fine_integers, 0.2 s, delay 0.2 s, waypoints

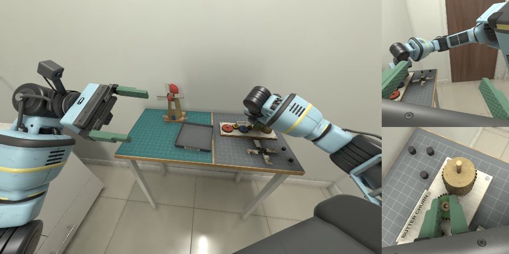R 573 -489 60, 16 -54 -83, -96 -29 0, 14. L 473 27 297, -40 -91 -7, -86 40 -31, 110. Head -17 41. Camera 212 -25 463, 72 -22 -66, -29 -96 0
57289,-48854,6035,21703,-16178,6686,1357,47252,2739,29674,7179,-16136,11096,11000,-2991,7209

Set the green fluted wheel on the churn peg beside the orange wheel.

57360,-48893,4327,21725,-16179,6702,995,47277,2731,29666,7180,-16136,11099,11000,-3011,7209
